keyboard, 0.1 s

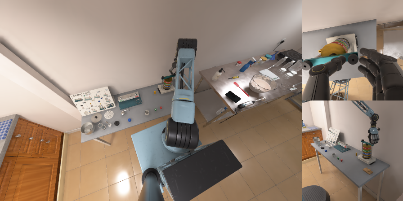R 299 912 967, 0 100 0, 99 0 11, 39, tips 0 -32 176, 30 29 178, 0 30 178, -30 29 178. Camera 1200, 0 85 52, 100 0 0

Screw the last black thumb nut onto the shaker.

> q10 x1
